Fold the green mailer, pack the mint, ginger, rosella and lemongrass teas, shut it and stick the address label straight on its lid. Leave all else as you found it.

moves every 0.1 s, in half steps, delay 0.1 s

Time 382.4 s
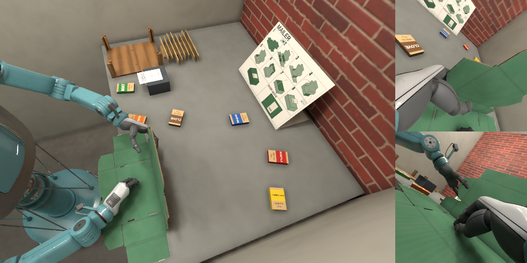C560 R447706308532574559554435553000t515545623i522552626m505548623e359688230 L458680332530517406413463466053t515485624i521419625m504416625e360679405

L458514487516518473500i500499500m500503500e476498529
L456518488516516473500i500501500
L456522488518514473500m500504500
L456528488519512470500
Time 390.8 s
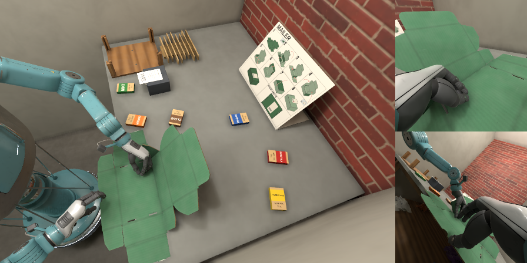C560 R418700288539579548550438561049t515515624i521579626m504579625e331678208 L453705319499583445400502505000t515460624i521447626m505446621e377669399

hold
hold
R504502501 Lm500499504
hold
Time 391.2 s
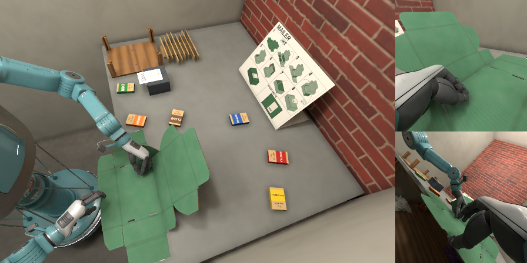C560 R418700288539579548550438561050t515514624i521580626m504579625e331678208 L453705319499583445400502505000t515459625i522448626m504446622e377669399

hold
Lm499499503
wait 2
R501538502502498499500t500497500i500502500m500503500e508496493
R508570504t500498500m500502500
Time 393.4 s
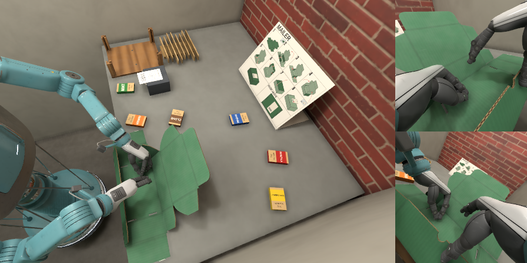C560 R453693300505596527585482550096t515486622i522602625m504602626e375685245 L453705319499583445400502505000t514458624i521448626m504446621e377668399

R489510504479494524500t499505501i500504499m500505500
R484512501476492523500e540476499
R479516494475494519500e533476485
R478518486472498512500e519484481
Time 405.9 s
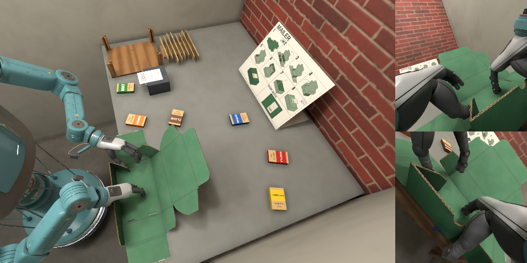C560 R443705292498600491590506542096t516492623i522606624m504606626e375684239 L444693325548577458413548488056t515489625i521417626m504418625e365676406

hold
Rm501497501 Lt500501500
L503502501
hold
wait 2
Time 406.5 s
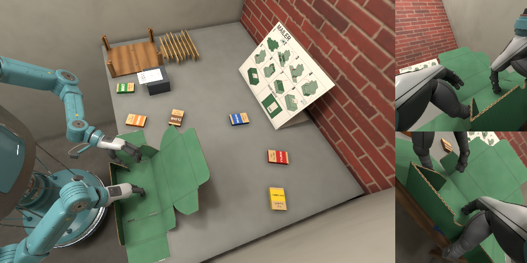C560 R442705292497600491590506542096t515492622i522606624m504607625e375684239 L444693325548577458413548488056t515489625i521417626m504418625e365676406

hold
hold
Rt499500500
Rm500497502
hold
hold
hold
hold
Rt501500500m500496501 Lt501500500
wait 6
Rm501495502
hold
L499500503501498496500t501500500
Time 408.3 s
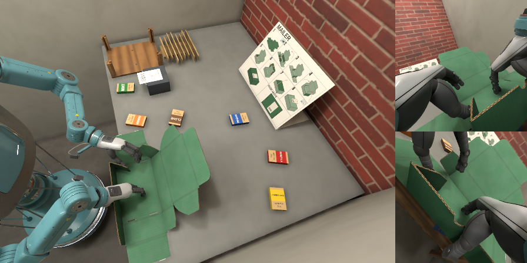C560 R443705292497600491590506542096t516492622i522606624m504607625e375684240 L444693325548577458413548488056t515489625i521417626m504418625e365676406

L495500510506496481500t501500500e482510502
L489500523509492471500t501500499e468516507
L480498534511490471500
L474496543511486482500t500503500i500498500m500497500
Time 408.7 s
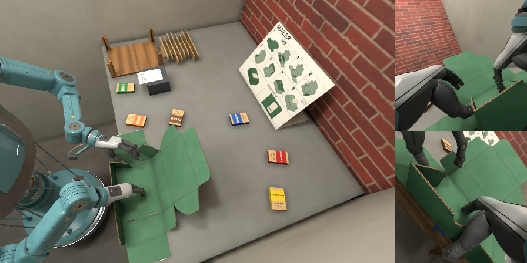C560 R443705292497600491590506542096t516492622i522606624m504607625e375684240 L442693329562570465423562487056t516488624i521417626m504418625e359678408

L473498545511482501500
Rm500494502 L474504543510478516500t500504501i500496500m500496500
L477510538509476526500t500504501i500496500m500497500
L479512532508476531500t500504500i500496500m500497500e509500490
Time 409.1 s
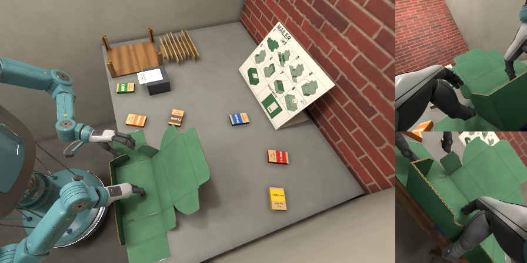C560 R443705292497600491590506542096t516492622i522606624m504607625e375684240 L436693339561576480421558480064t515493625i521414626m504414625e355679410

L481512530507476532500t500504500i500496500m500496500e514500487
Rt500501500 L477510531510476524500t500505500i500495500m500494500
L464508531518478509500
L454506533526480495500t500504500i500496500m500496500
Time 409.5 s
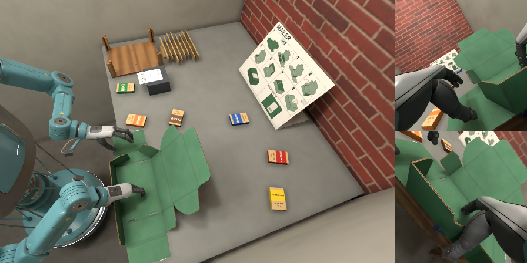C560 R443705292497600491590506542096t516493622i522606624m504607625e375684240 L430695346551586495417547471075t515499625i521408626m504408625e356680407

L450506532532482487500t500504500i500496500m500496500
L457520528531484485500t500505500i500494500m500495500
Rm501493502 L470554519523488488500t500504500e475512496
L494568515514492493500t500505500i500496500m500495500e485508494
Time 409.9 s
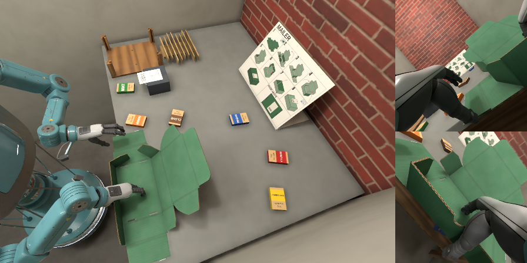C560 R443705292497600491590506542096t516493622i522606624m504607625e375684240 L421700353558580518425561472087t515504625i521402626m504403626e350683406

L531542517507496496500i500497500m500496500e506498500
Rt499500500 L553494518499500498500t500504499i500496499m500495500
L541442514493506498500t500503499m500496500
Rm500493503 L520408504488512496500t500505499i500496499m500495500
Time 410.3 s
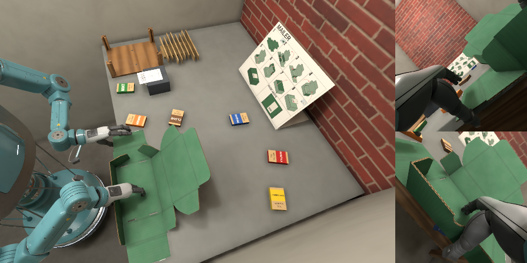C560 R443705292498600491590506542096t516493622i522606624m504607625e375684240 L428700356560578519427563473096t515511623i521399626m504397626e353682408

L514398493482516491500e519472530
L519406481478518491500t500501500e525472523
Rm501491502 L526420470475520494500e526476514
Rm501490502 L531440468472520499500t501499501e524482509
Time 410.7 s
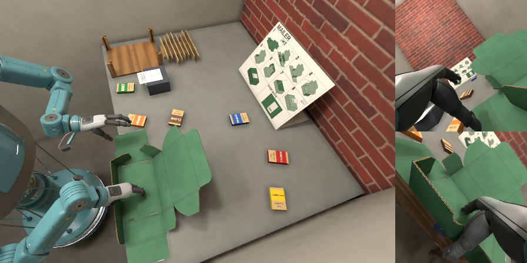C560 R443705293498600491590506542096t516493622i522606624m504609626e375684240 L432681352565576500427562473096t515513623i521394624m504394626e357676413

L539464472470518504500e522484507
Rm501489502 L547482476469516508500t500499500
L549490477470514510500
L540492480474512509500
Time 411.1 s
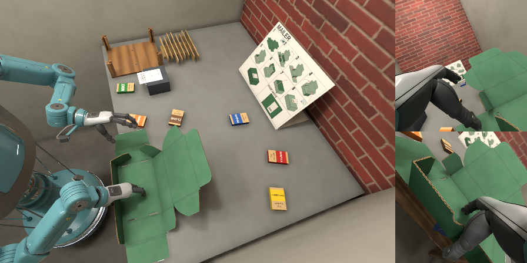C560 R443705293498600491590506542096t516493622i522606624m504608626e375684240 L440675345560576475420552469096t515512623i521394624m504394626e362673413

Rm502488501 L522496490485506505500
hold
L502500499
Rt500500501m501488502
hold
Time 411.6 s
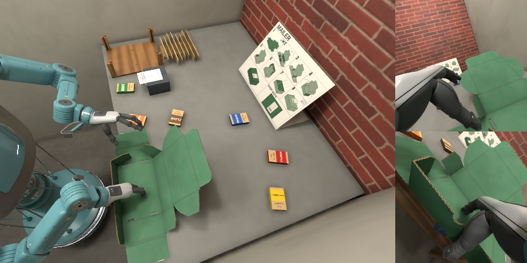C560 R443705293497600491590506542096t516492622i522606624m504606625e375684240 L443674344557576469418548468096t515512623i521394624m504394626e363673413

hold
hold
Rt500501500
hold
hold
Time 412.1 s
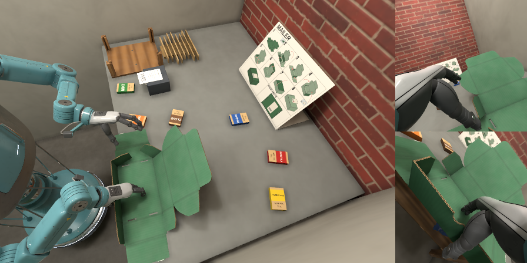C560 R443705293497600491590506542096t516492623i522606624m504606625e375684240 L443674344557576469419548468096t515512623i521394624m504394626e363673413

Rm501490503
hold
hold
hold
hold
hold
hold
hold
Rm500491502
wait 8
Rt501501500
Rm501492501
hold
hold
Rm501492502
Rt499500500
hold
hold
hold
hold
hold
hold
hold
Rm500492503
Rt499500500
hold
hold
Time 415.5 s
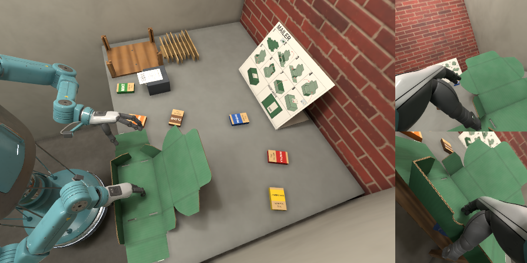C560 R443705293498600491590506542096t516492623i522606624m504606625e375684240 L443674344557576469419548468096t515512623i521394624m504394626e363673413

hold
hold
hold
hold
Rm501492501
hold
hold
hold
hold
Rm501492502
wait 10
Rt500501500
hold
hold
hold
hold
hold
hold
hold
Rm500493503
hold
hold
hold
hold
hold
Rm500493501
hold
Rm501493501
hold
Rt501500500
hold
hold
hold
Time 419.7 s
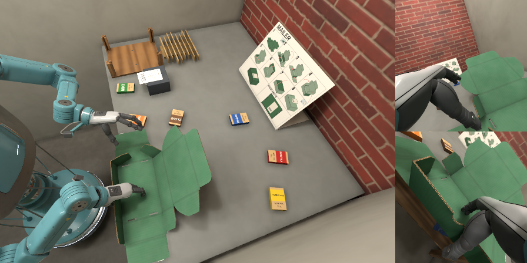C560 R443705293498600491590506542096t516492622i522606624m504606625e375684240 L443674344557576469419548468096t515512623i521394624m504394626e363673413

Rt499500500
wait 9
Rt499500500m500493502
hold
hold
hold
hold
hold
L485518499512496492500
L467532496525490485500
Rm501493502 L456536494530488481500
L455532492530486481500e478526478
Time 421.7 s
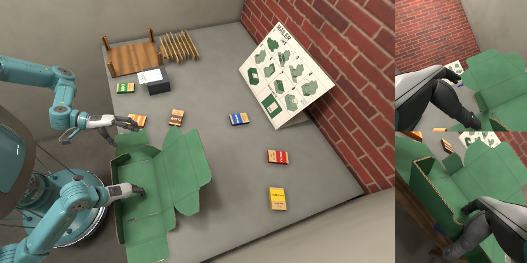C560 R443705293498600491590506542096t516492622i522606624m504607625e375684240 L437679344565574482425559471096t515512623i521394624m504394626e359677411

L452530491530486481500
L452528489530486481500
L456532488529486480500
L464540487526484476500
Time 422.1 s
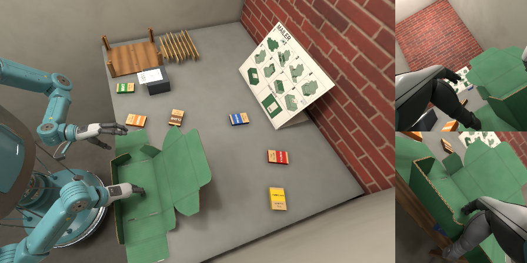C560 R443705293498600491590506542096t516492622i522606624m504607625e375684240 L428685343576565505437575478096t515512623i521394624m504394626e354683405

L468546488523482475500
L470550487521482476500e486524458
L482564489518484479500e489520457
L498574494516486484500e493516456
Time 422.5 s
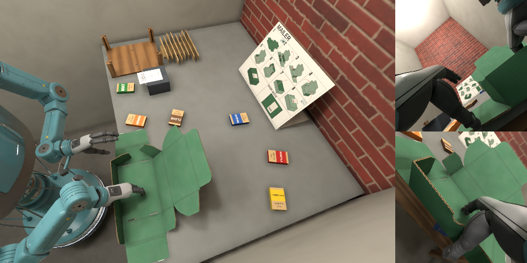C560 R443705293498600491590506542096t516492622i522606624m504607625e375684240 L422695341584549523454587484096t515512623i521394624m504394626e350688396

L518554502509492490500
L535522509503496497500
L545504514
L542500513
